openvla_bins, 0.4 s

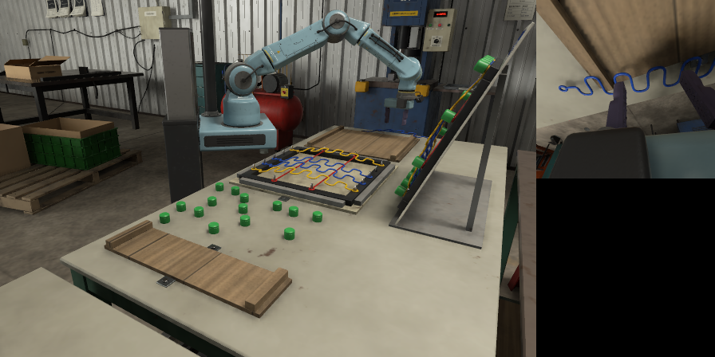R 531 -224 1453, 0 94 34, -73 -23 64, 60. Base. Camera 375, 0 -93 -36

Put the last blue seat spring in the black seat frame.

140 128 141 128 129 130 213 128 128 128
